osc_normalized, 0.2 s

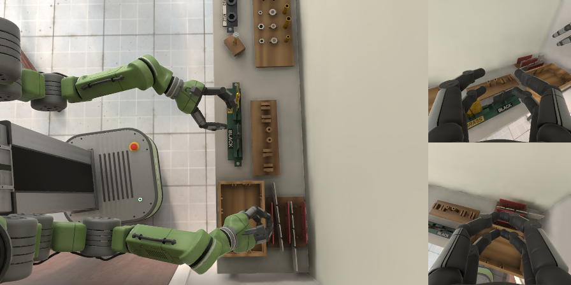R 613 -245 220, 66 11 -74, 17 -99 0, 0, tips 19 -7 146, 18 6 146, -18 7 146, -18 -6 146. L 558 60 202, 79 -50 -34, -54 -84 0, 51, tips 19 33 147, 18 -33 147, -18 -33 147, -18 33 147. Camera 495 -158 1261, 2 14 -99, 99 -14 0

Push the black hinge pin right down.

[0.000, 0.000, 0.000, 0.000, 0.000, 0.000, 0.83, 0.000, -0.082, 0.016, 0.000, 0.093, 0.014, 0.000, 0.074, 0.017, 0.000, -0.080, 0.015, 0.000, 0.000, 0.000, 0.000, 0.000, 0.000, 0.20, 0.000, 0.000, 0.000, 0.000, 0.000, 0.000, 0.000, 0.000, 0.000, 0.000, 0.000, 0.000]
